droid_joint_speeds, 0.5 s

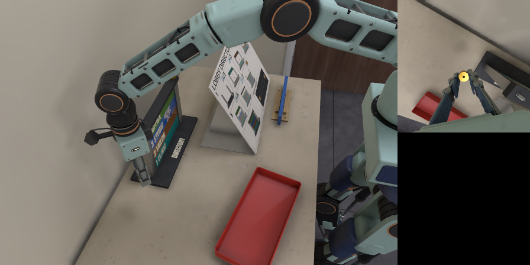R joints -23 61 -4 60 4 60 -23, 633 236 153, -1 -1 -100, 68 -73 0, 25. Torso joints 438. Base. Camera 309 646 812, 24 -65 -72, -96 -29 -7

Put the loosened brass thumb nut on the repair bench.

[-0.06, 0.36, -0.09, -0.11, 0.14, -0.25, 0.60, 1.00, 0.000, 0.000, 0.000, 0.000]
